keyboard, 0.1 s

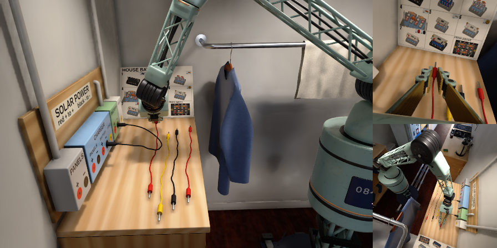R -159 470 1105, -9 63 77, 99 0 11, 14. Base. Camera 541, -1 41 91, 100 2 0

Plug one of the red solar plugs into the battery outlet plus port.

> d7 r8 s10 q5 x14
